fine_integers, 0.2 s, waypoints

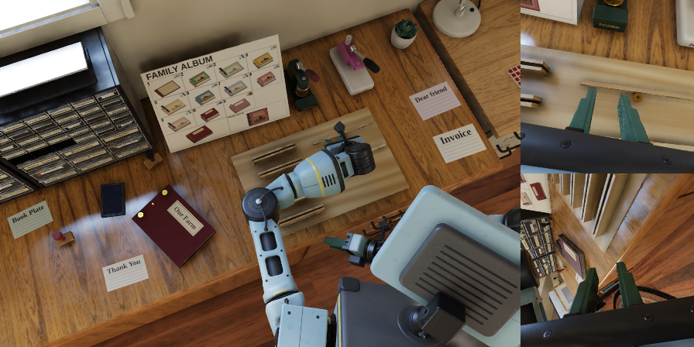R 344 171 123, 18 76 -63, -14 -61 -78, 26. L 677 187 77, 54 29 -79, 43 -90 -3, 30. Base. Camera 79 335 1435, 32 5 -95, 14 -99 0
34352,17059,12336,-22347,2581,-1250,2567,67657,18682,7656,-27462,-6089,-9360,2987,0,0,0

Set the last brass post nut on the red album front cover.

34359,17056,12333,-22341,2576,-1246,2567,71508,14011,5642,-26361,-7003,-10898,2987,-12,66,-1
